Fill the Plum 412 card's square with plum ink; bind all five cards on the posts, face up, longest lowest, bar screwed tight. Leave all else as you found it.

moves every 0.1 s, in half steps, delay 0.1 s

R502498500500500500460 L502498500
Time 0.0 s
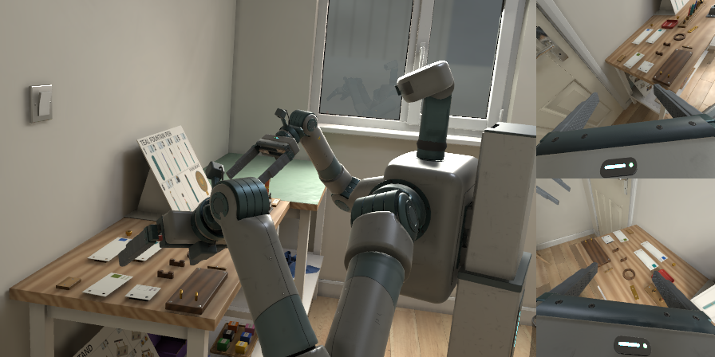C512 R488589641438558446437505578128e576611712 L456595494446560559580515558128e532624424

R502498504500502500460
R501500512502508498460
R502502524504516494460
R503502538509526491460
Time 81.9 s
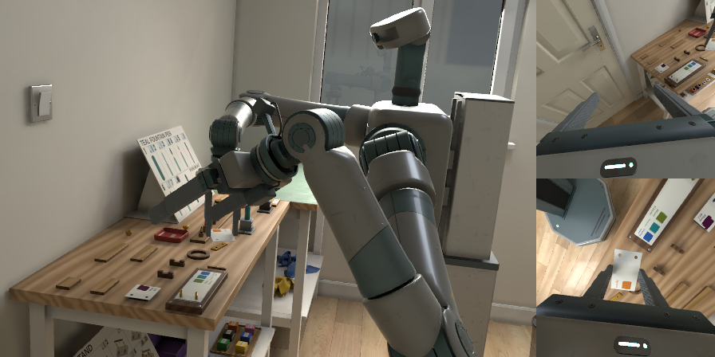C512 R477620605501600501402501479059e493542690 L470567471431560540559515579128e563596427

R477518376498528502500
R475518375498528502500e462512380
R475518375500528502500
R475520375500528502500
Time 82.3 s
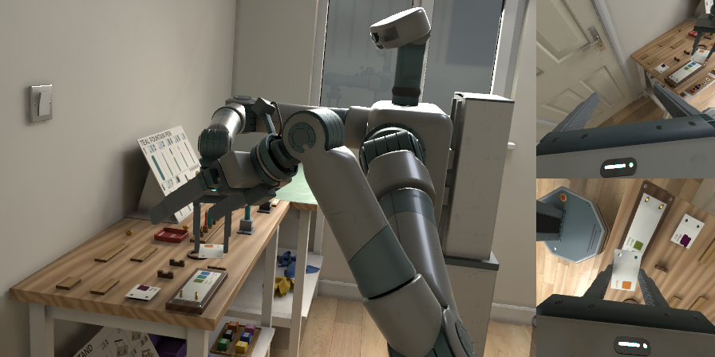C512 R472624583501600501400501496059e484546669 L470567471431560540559515579128e563596427

R476520378498528502500
R478520388498524502500
R480518404498522502500
R488518435
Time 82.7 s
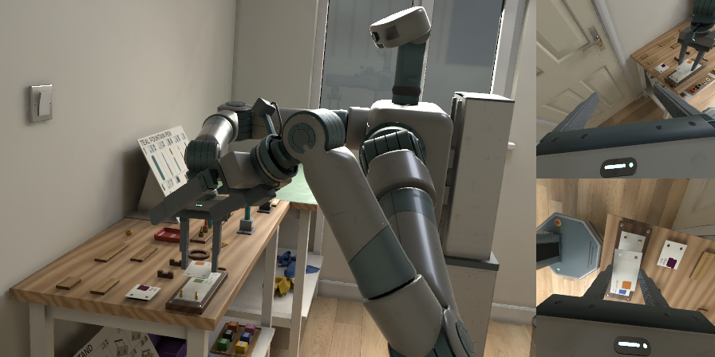C512 R468627564501600501401501511059e481548647 L470567471431560540559515579128e563595427

R493518463498508502500
R497514486
R500508496500502502500
R502504500
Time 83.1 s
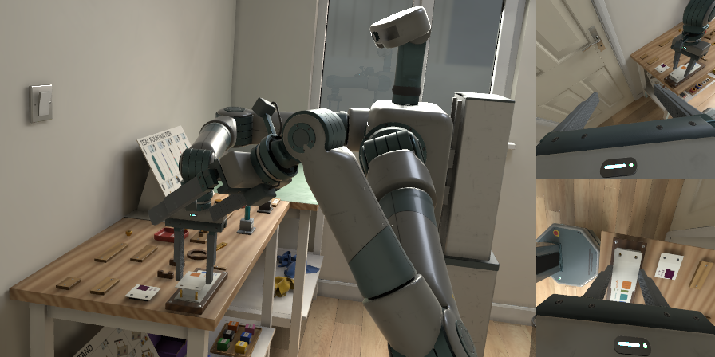C512 R466630555501600500402501518059e481551638 L470567471431560540559515579128e563595427

hold
hold
hold
hold
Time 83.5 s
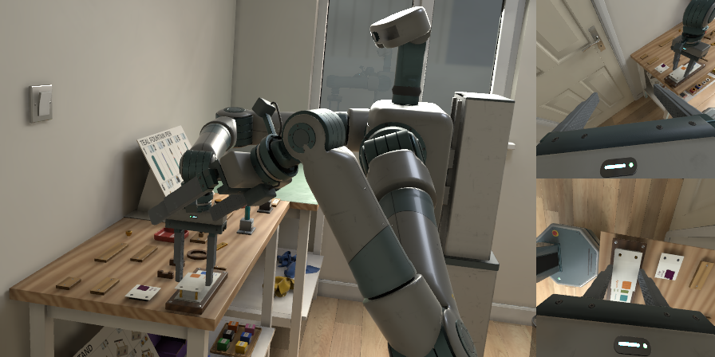C512 R466631555500600500402500518059e481551638 L470567471431560540559515579128e563595427

hold
hold
hold
hold
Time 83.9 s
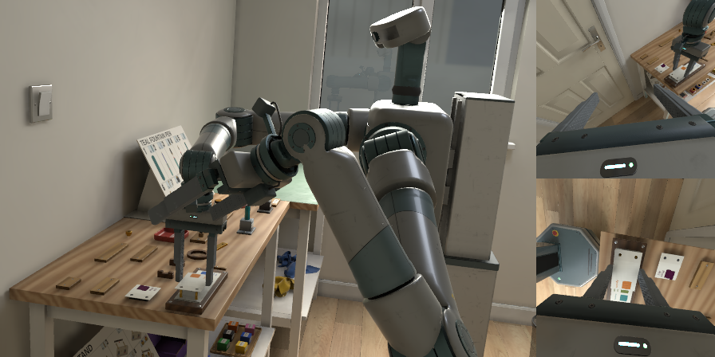C512 R466631555500600500402500518059e481551638 L470567471431560540559515579128e563595427

R502496504
hold
hold
hold
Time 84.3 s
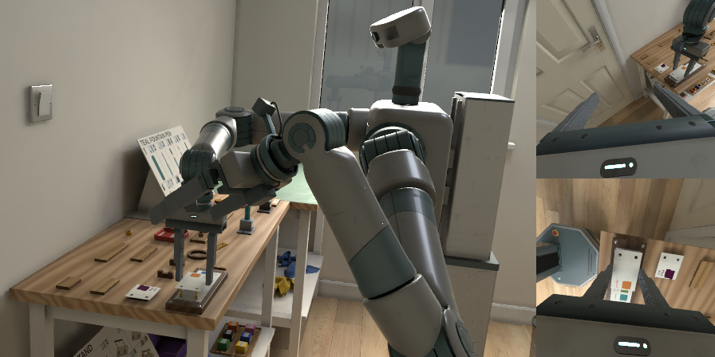C512 R466631555500600500402500518059e481551638 L470567471431560540559515579128e563595427

hold
hold
hold
hold
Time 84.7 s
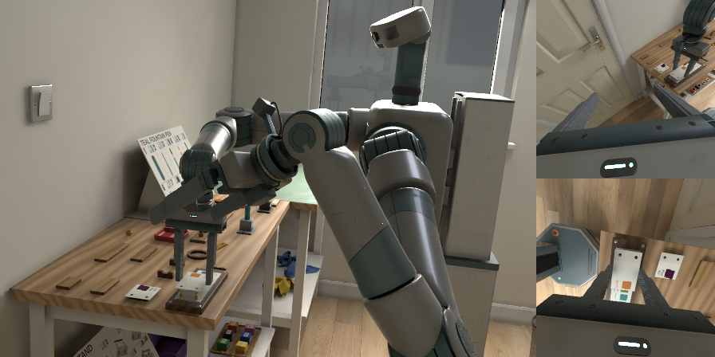C512 R466631555500600500402500518059e481551638 L470567471431560540559515579128e563595427

hold
R502502502500502500500
R502506502
R502510502
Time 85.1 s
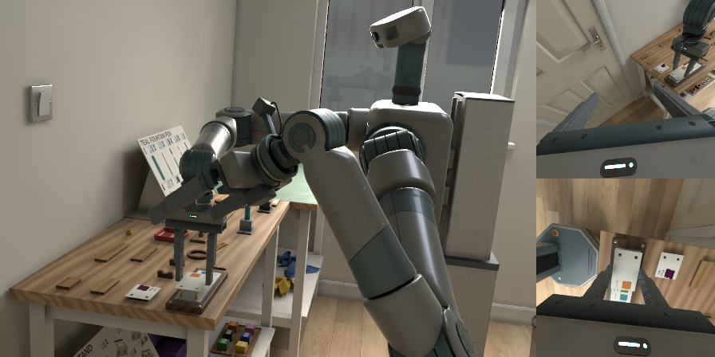C512 R466631555500600500402500518059e481551638 L470567471431560540559515579128e563595427

R502512502
R502514502
R504512502
R504508502
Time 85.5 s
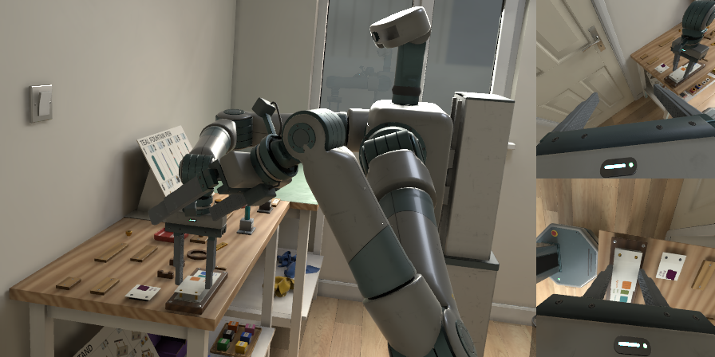C512 R466633555500600500402500519059e481553638 L470567471431560540559515579128e563595427

hold
R500500502
R500500500
hold
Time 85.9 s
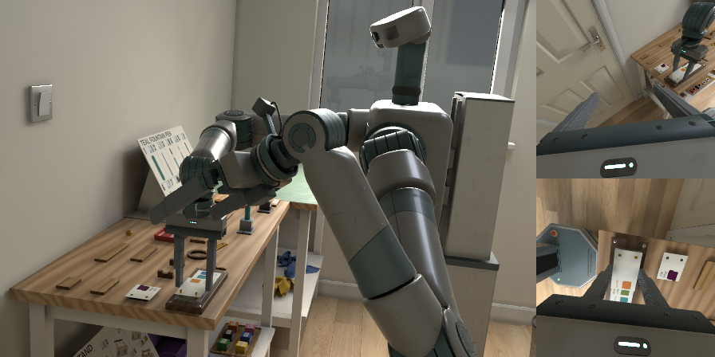C512 R466635555500600500402500519059e481554638 L470567471431560540559515579128e563595427

R502500498
R504500500
hold
R504500504
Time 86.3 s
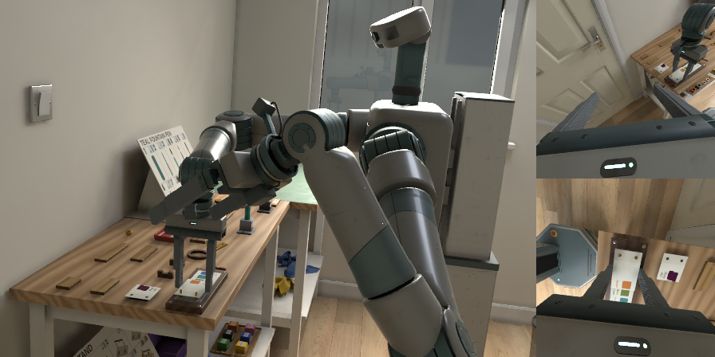C512 R466635555500600500402500519059e481554638 L470567471431560540559515579128e563595427

R502500504
R502502502
R502504500
R502506500
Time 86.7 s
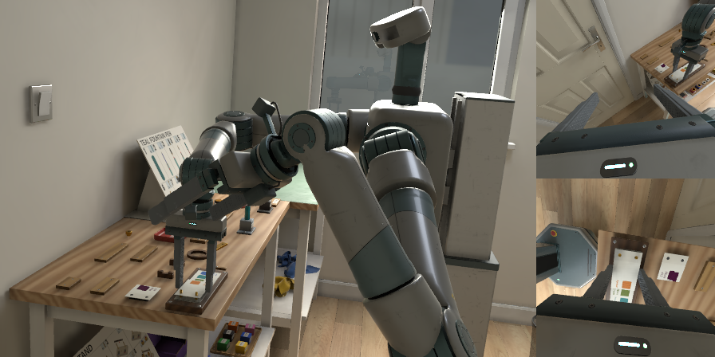C512 R466635555500600500402500519059e481554638 L470567471431560540559515579128e563595427

R502506502
R502504502
hold
hold
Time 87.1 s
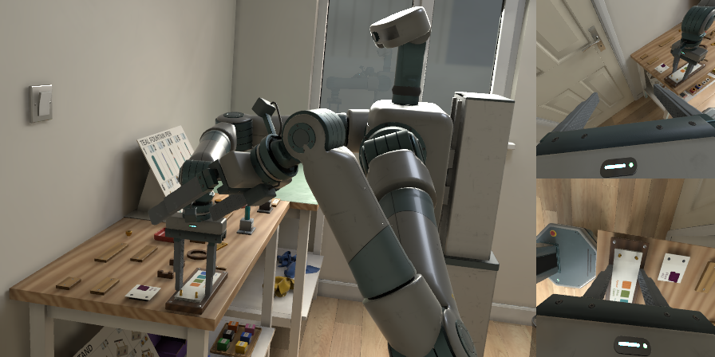C512 R466637555500600500402500519059e481555638 L470567471431560540559515579128e563595427

hold
R502498500498500500511
hold
hold
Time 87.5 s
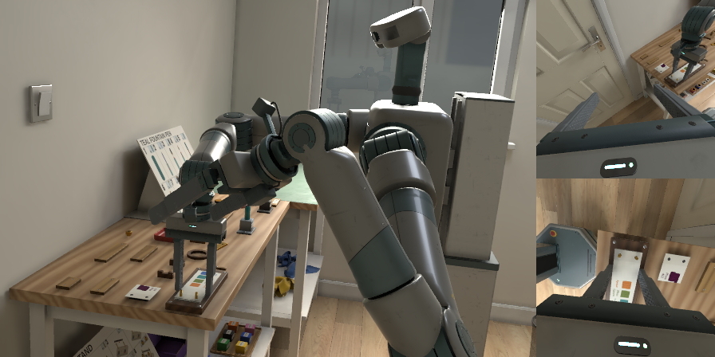C512 R466637555500600500402501519071e481555638 L470567471431560540559515579128e563595427

R502498502
R502496502
R502494502
R502486502
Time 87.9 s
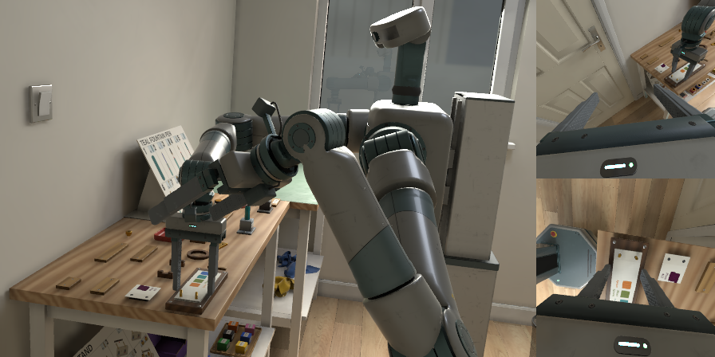C512 R466637555501600499402501519070e481555638 L470567471431560540559515579128e563595427

R500478502
R492470501498500502500
R476464500494500501500
R450462500486500503500
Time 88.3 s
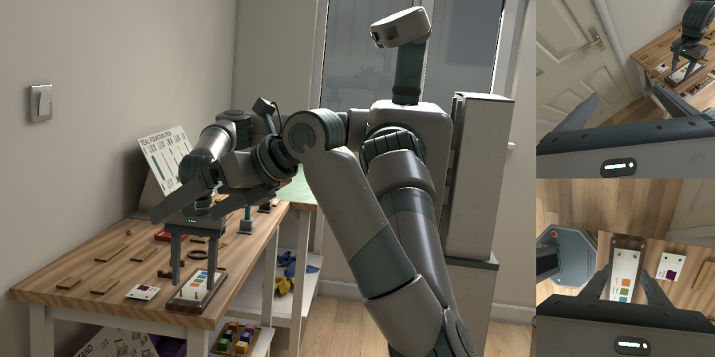C512 R465633555500600499402500519070e481553639 L470567471431560540559515579128e563595427

R422464499475500506500
R402474500467500507500
R392488499461500509500
R400504499463500507500
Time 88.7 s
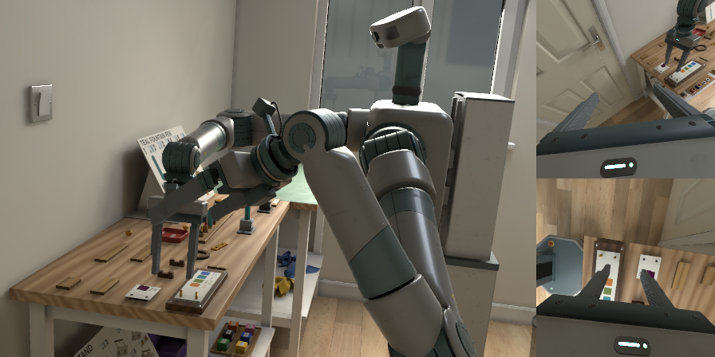C512 R451628555498599484402501518070e481553645 L470567471431560540559515579128e563595427

R418518501469502507500
R444524501477502506500
R472522500
R490514499
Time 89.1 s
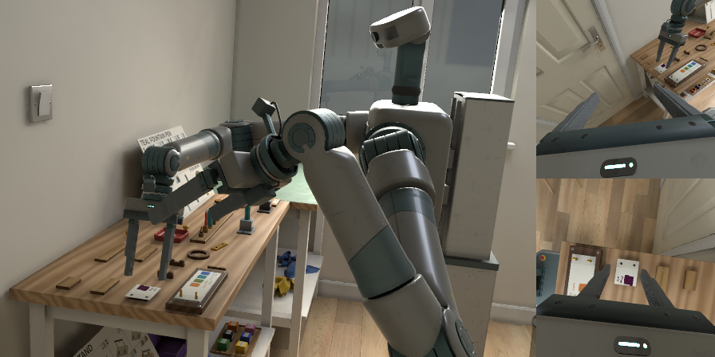C512 R437631555494594467402501519070e482561651 L470567471431560540559515579128e563595427

R498506500498500502500
hold
hold
hold
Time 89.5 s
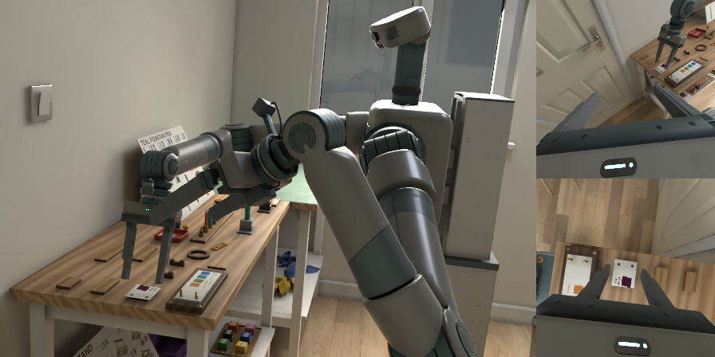C512 R436632554494594466402500519070e482563652 L470567471431560540559515579128e563596427

hold
R502506500
R502518500
R504530500
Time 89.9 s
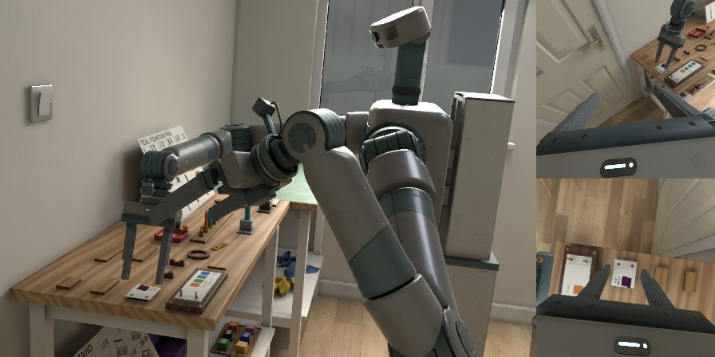C512 R436633554494594466402500519070e482563652 L470567471431560540559515579128e563595427

R504534500
R504526500
R502516500
hold
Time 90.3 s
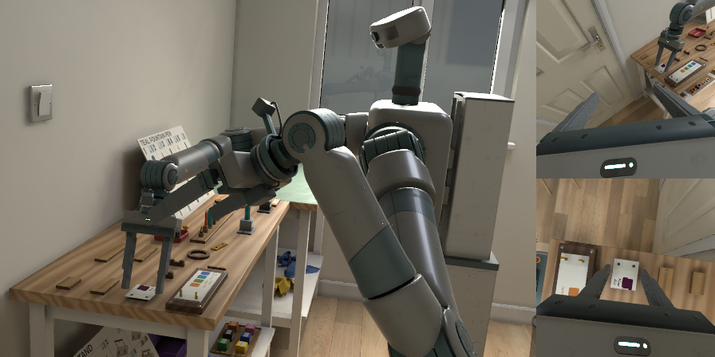C512 R437639554494594466402500519070e483567651 L470567471431560540559515579128e563595427

hold
hold
R502498502500498500486
hold
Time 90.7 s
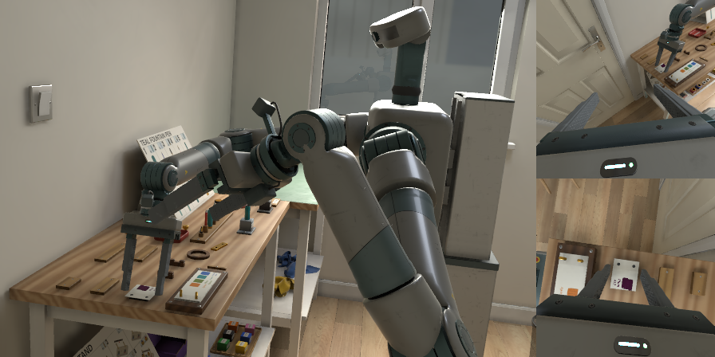C512 R436639554494594466402500519070e483567651 L470567471431560540559515579128e563595427

hold
hold
hold
R502494500500500500497
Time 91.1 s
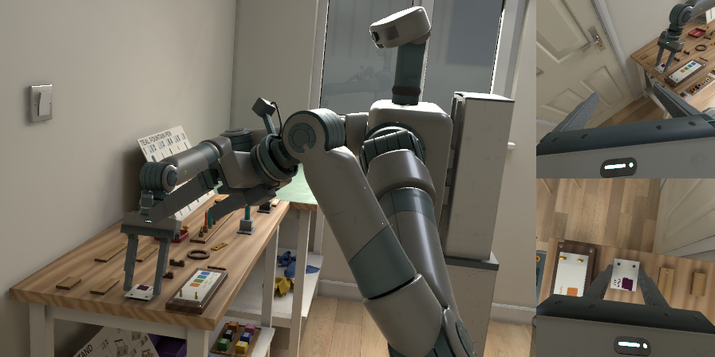C512 R436639554494594466402500518059e483567651 L470567471431560540559515579128e563595427

R504490500
R504480500
R506472503
R514460503
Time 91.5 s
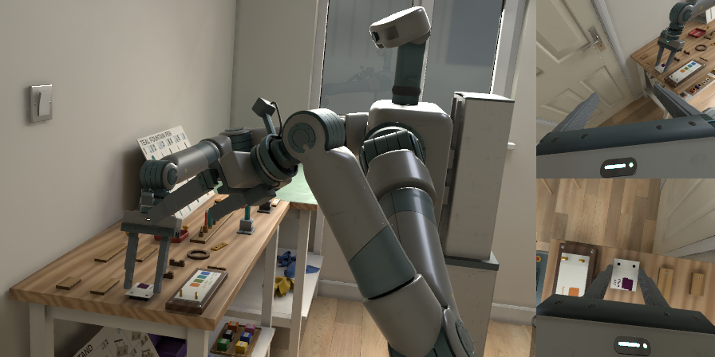C512 R437638554494594466402500518059e483566651 L470567471431560540559515579128e563595427

R528454504
R552454502
R576460499
R597468490500500500500
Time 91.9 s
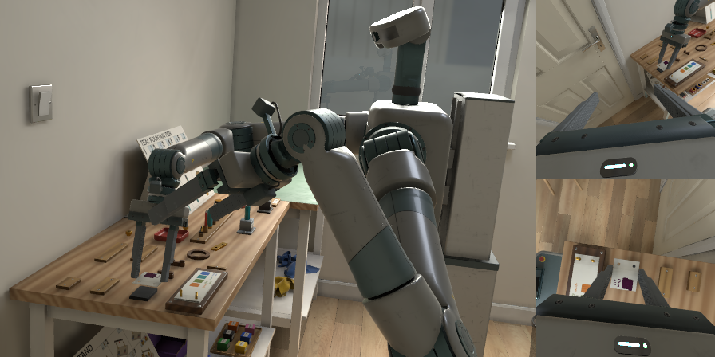C512 R441631554494594466402500518059e482562654 L470567471431560540559515579128e563595427

R608480485
R604492481
R586502481
R557510487
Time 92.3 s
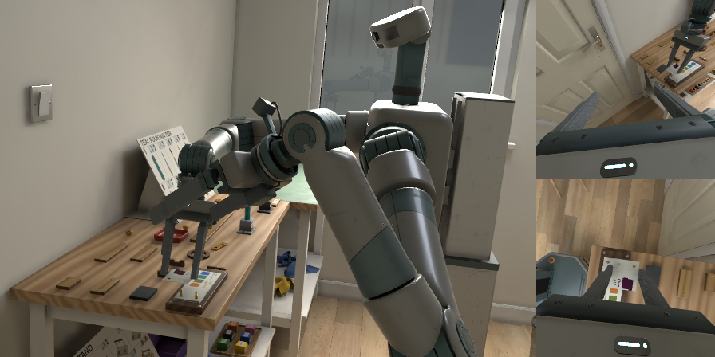C512 R460627552493594466402500519059e483560657 L470567471431560540559515579128e563596427

R533514493
R514512497
R506508499
R504504500
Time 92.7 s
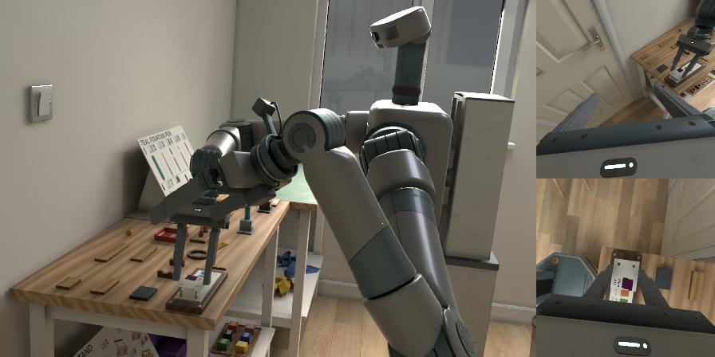C512 R465630550494594466402500518059e483561657 L470567471431560540559515579128e563595427

hold
hold
hold
hold
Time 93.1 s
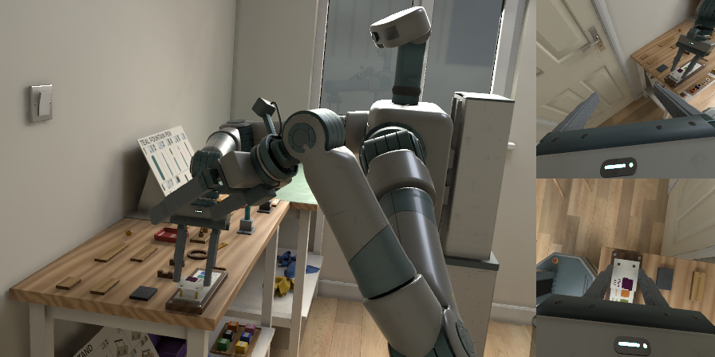C512 R465630550494594466402500518059e483562657 L470567471431560540559515579128e563595427

hold
hold
R502502502500502500500
R502506500
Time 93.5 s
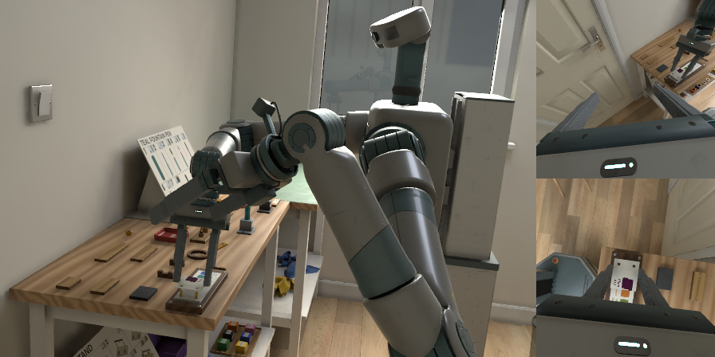C512 R465630550494594466402500518059e483562657 L470567471431560540559515579128e563595427

R502510500
R502512500
R502512502
R502512502
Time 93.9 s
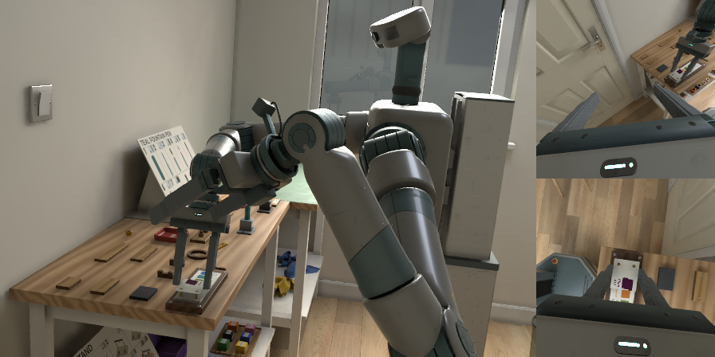C512 R465632550494594466402500519059e483563656 L470567471431560540559515579128e563595427

R502508502
R502504502
R500500502
R500500502
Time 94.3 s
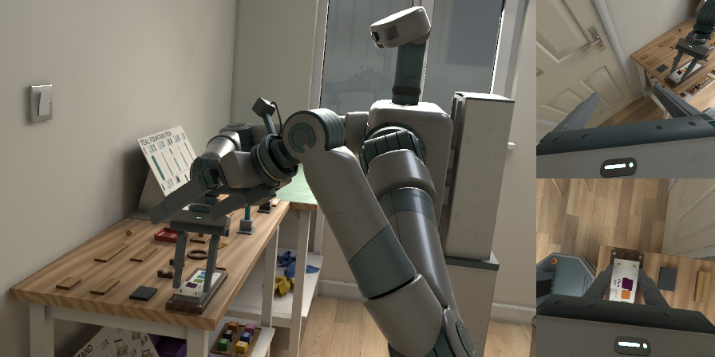C512 R465634550494594466402500519059e483564657 L470567471431560540559515579128e563595427

R500500500
R502500498
R504500498
R504500500
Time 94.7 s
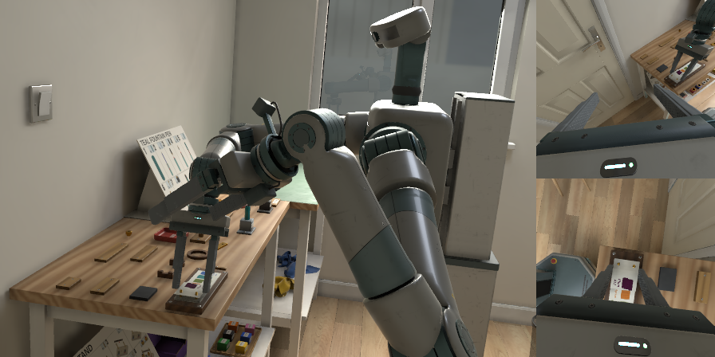C512 R465634550494594466402500519059e483564656 L470567471431560540559515579128e563595427

R504500504
R504502504
R502504504
R502504502
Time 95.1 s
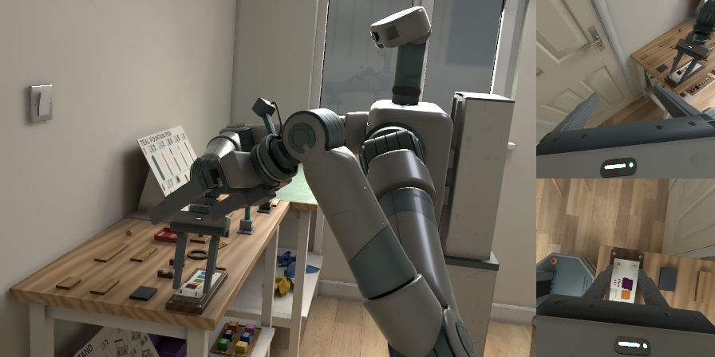C512 R465635550494594466402500519059e483565657 L470567471431560540559515579128e563595427

hold
R502500500
hold
hold
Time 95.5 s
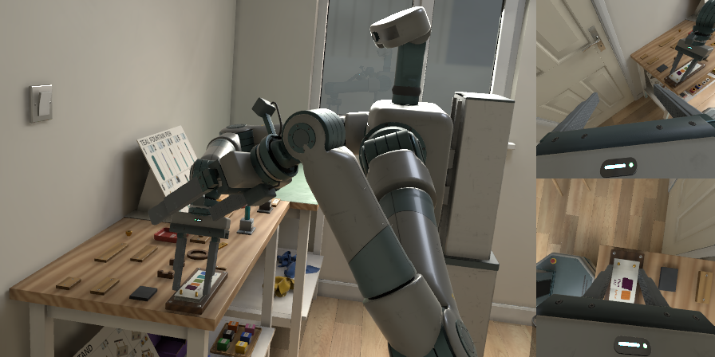C512 R465635550494594466402500519059e483565657 L470567471431560540559515579128e563595427

R502498502500500500517
hold
hold
R502498500
R502496500
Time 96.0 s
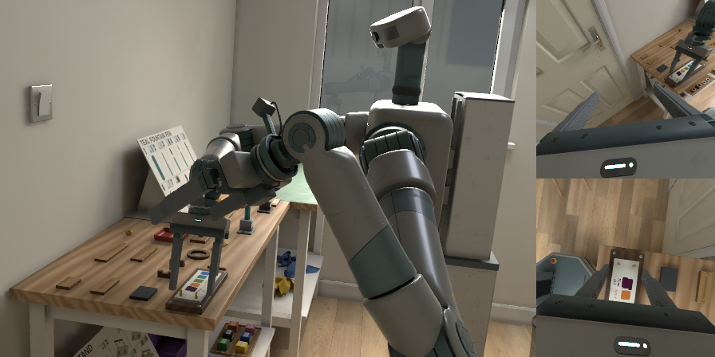C512 R465635550494594466402500519076e483565656 L470567471431560540559515579128e563595427

R502492500
R502484502
R502474504498504502500
R503464514498512502500
R503456532500524500500e500468524
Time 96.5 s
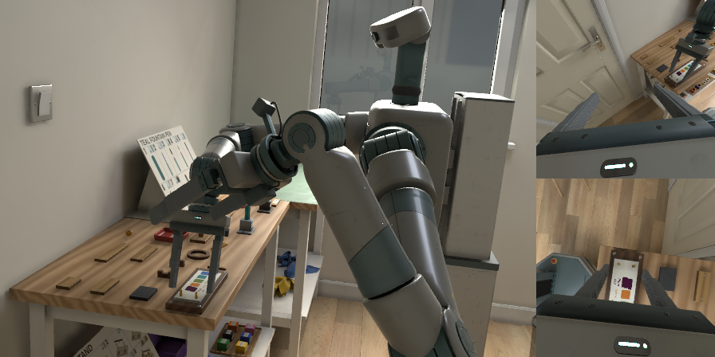C512 R465634550494594466402500519076e483564657 L470567471431560540559515579128e563595427

R503456560500538500500e506466551
R504462591500554500500e512466571
R508472615500564500500e521478588
R509480631500570500500
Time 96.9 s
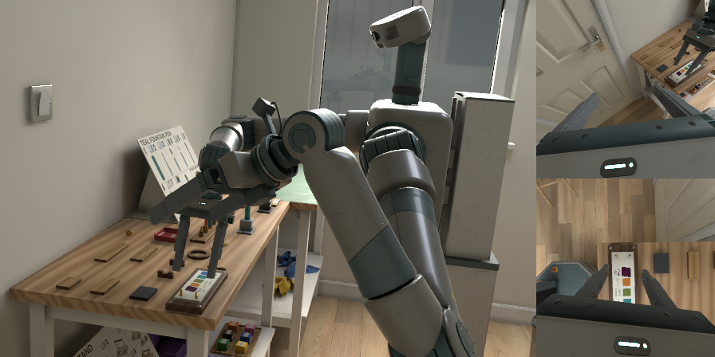C512 R465626559486594468408500539076e484558665 L470567471431560541559515579128e563595427

R510488639500572500500
R510496643500574500500
R512500644500576498500
R512502644502576498500e543506586
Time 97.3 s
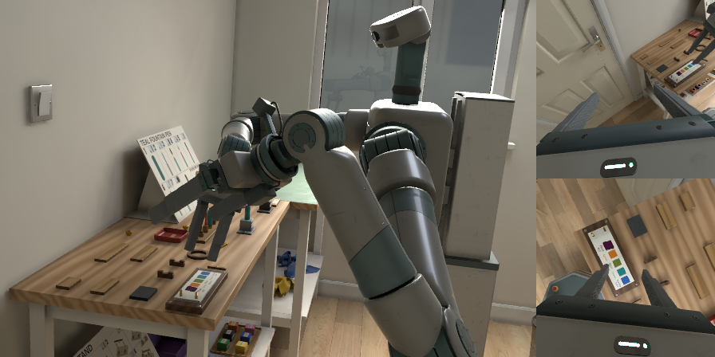C512 R466624582474594476433500574076e490557683 L470567471431560541559515579128e563596427

R512504644502574498500e545500582
R512506644502574500500
R514508646502574500500
R516510644502574500500
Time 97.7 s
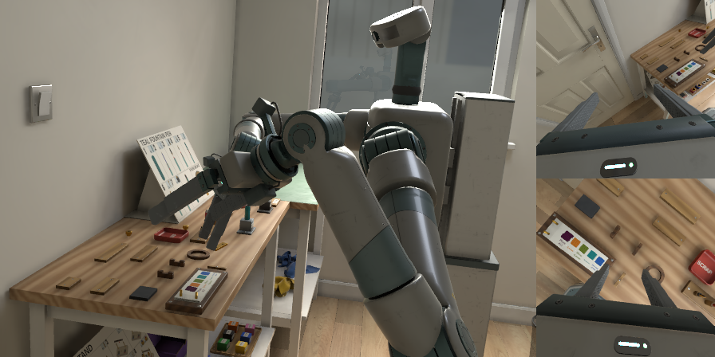C512 R468625604468594488467501594076e498558698 L470567471431560541559515579128e563596427

R516514642500574500500e558510571
R516518640500574498500
R515524626502566498500
R513528602502556500500
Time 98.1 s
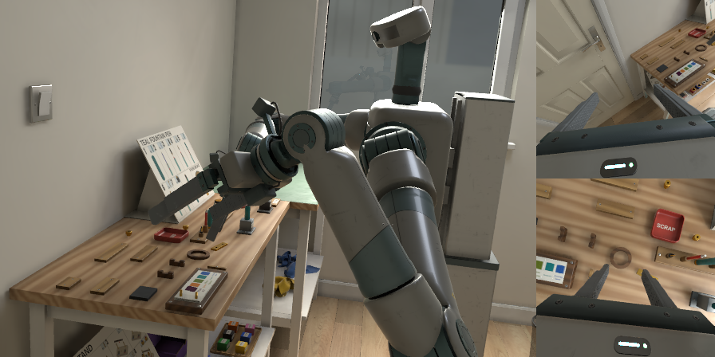C512 R470627632466594505517501599076e509561712 L470567471431560541559515579128e563596427

R510530569502538500500
R507526537502522500500
R503518516502510500500
hold
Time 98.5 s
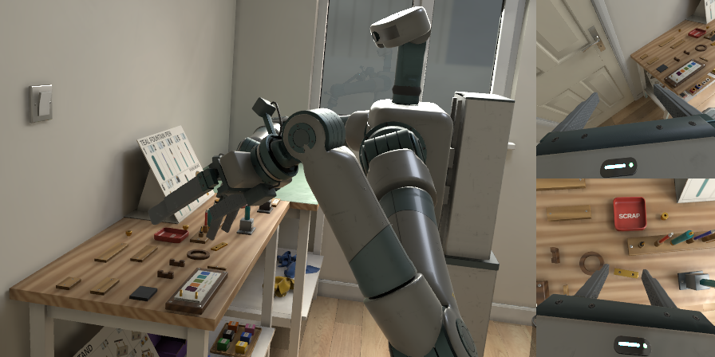C512 R472632646469594515543500590076e515564718 L470567471431560540559515579128e563596427

hold
hold
hold
hold
R502508502498500500500
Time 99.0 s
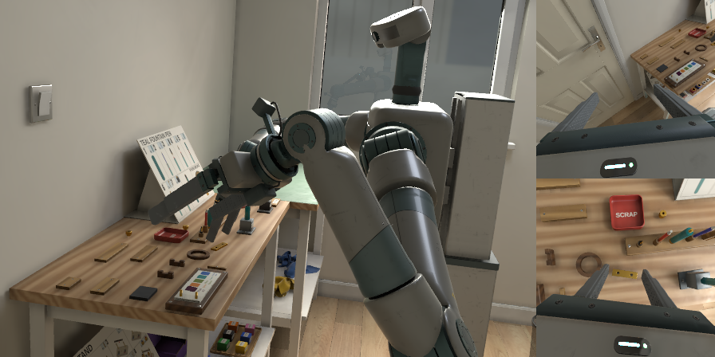C512 R472634647469594516544499590076e515565718 L470567471431560540559515579128e563596427

R502518502498502500500
R502530504
R502534502e502516498
R502530502
